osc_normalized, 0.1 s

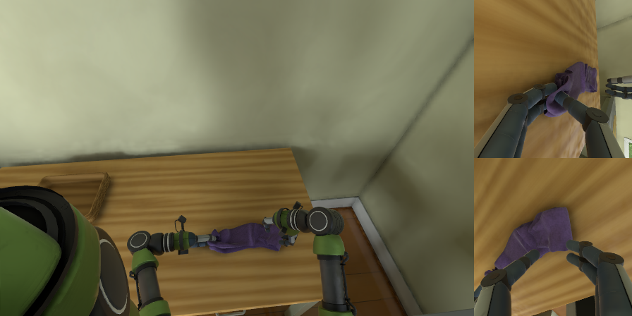R 464 20 820, 3 19 -98, -17 -97 -20, 40, tips 0 -29 145, 12 28 146, -12 28 146. L 385 238 768, 54 -57 -62, 12 -67 73, 0, tips 0 10 145, 12 -3 147, -12 -3 146. Base. Head 21 47. Camera 106 29 1566, 64 24 -73, 36 -93 0

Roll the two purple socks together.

[-0.001, 0.000, 0.003, 0.000, 0.000, 0.000, 0.37, 0.000, 0.000, 0.000, 0.000, 0.000, 0.000, 0.000, 0.000, 0.000, 0.000, 0.000, 0.000, 0.000, 0.000, 0.000, 1.00, 0.000, -0.007, -0.006, 0.000, 0.000, 0.000, 0.000, 0.000, 0.000, 0.000, 0.000, 0.000, 0.000, 0.000]
